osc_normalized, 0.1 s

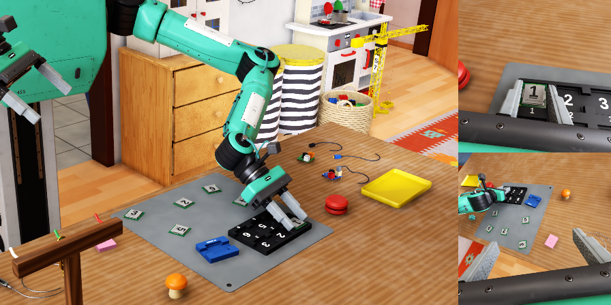R 502 -161 1042, 56 52 -65, 57 -81 -15, 110. L 764 276 763, 82 21 -54, 17 -98 -13, 36. Camera 1625 -634 1495, -70 58 -42, 62 78 5

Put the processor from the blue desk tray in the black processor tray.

[0.000, 0.000, 0.000, 0.000, 0.000, 0.000, -1.00, 0.008, 0.002, 0.011, -0.044, -0.017, 0.000, 0.44]
